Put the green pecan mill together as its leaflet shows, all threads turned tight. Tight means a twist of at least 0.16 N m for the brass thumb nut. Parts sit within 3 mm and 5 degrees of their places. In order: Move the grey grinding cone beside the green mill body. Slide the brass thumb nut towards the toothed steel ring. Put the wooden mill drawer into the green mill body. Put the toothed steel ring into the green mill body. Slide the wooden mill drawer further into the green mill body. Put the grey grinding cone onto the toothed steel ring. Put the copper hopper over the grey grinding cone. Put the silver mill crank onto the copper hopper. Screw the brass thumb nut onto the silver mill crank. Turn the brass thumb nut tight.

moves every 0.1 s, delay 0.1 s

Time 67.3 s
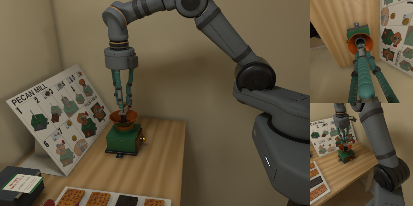C525 R473590443500600500407500464027e529503428

hold
R501502501
R501505501
R500507501
R500507500
R500507500
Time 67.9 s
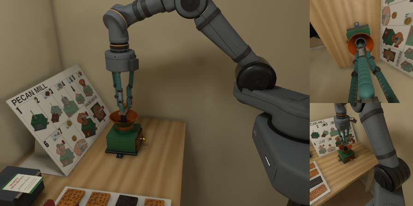C525 R473592443500600499407500464027e528503429

R500507500
R500504500
hold
hold
R500501500500523500500
R500501500500547500500e501502501
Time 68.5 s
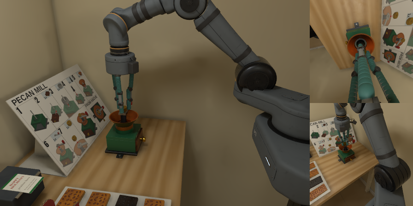C525 R473594443500600500407500464027e528504429

R500501500500555500500
R500501501500556500500
R500501501500556500500
R500501501500556500500
R501501501500556500500
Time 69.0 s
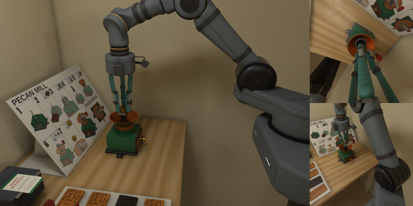C525 R473594443500600500417500556027e528504429

R501501502500556500500
R501501502500556500500
R501501502500555500500e500502502
R501501502500555500500
R502501502500556500500
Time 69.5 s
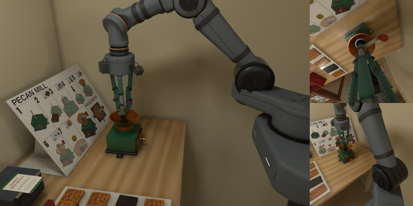C525 R473594443500600500516500599027e528503428

R502501502500556500500
R502501502500556500500
R502501502500556500500
R502501502500556499500
R503501501500556499500
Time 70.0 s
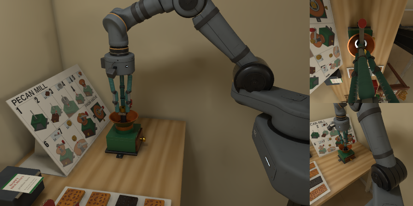C525 R473594443500600500589500545027e527502427

R503501501500556500500
R503501501500556499500
R503501501500556499500e499501501
R503501501500555499500
R503501500499555499500
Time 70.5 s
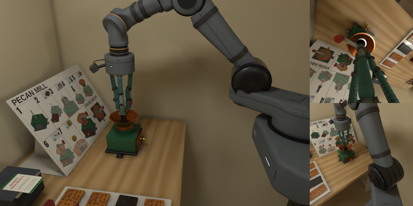C525 R473594443500600500578500437027e527502427

R502501500500556499500
R502501500500556500500
R502501500500556500500
R502501500499552499510
R502501500499533500500
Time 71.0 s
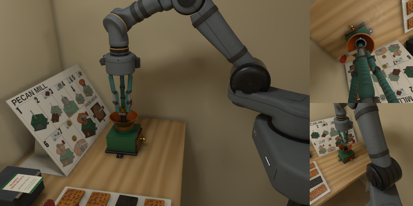C525 R473594443500600500485500401027e526500425

R501501500500512500500
hold
R500500499500496499500
R500500500500476500500
R500500500500455500500
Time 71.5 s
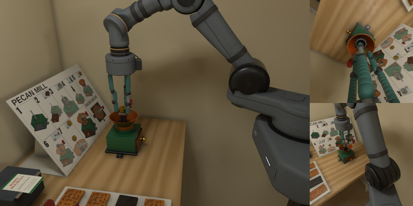C525 R473595443501600500473500404037e526500425

R500500500500446500500
R499500500500445500500
R500500500500445500500e503504505
R500500500500444500500
R501500501499444500500
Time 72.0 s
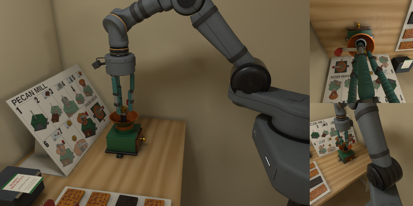C525 R473595443501600500558500419037e526501426

R500500500499445500500
R499500499500445500500
R500500500500444500500
R500499500500444500500
R500500500499445500500
